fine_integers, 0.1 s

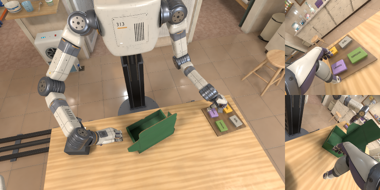R 482 -209 933, 0 1 -100, -32 95 1, 89, tips 15 -5 124, 21 99 125, 4 99 125, -12 99 122, -28 98 106. L 406 441 884, 1 0 -100, 7 -100 0, 81, tips 15 1 124, 21 -94 125, 4 -94 125, -12 -95 122, -27 -94 107. Base. Camera 804 -64 1762, -56 8 -82, 19 98 -4
48220,-20864,93299,-5025,31000,88,8920,1512,-530,12439,2068,9877,12546,423,9902,12503,-1226,9868,12186,-2800,9799,10569,40612,44109,88415,31386,1111,84,8062,1524,128,12424,2123,-9450,12509,413,-9418,12499,-1247,-9533,12158,-2735,-9370,10720,0,0,0

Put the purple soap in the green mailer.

48203,-20700,93334,-5036,31008,23,8928,1500,-528,12437,2063,9874,12547,428,9885,12504,-1223,9886,12184,-2818,9913,10512,40578,44647,88115,31347,1932,84,8061,1527,120,12426,2121,-9466,12507,413,-9435,12500,-1248,-9550,12156,-2732,-9385,10714,3,3,1
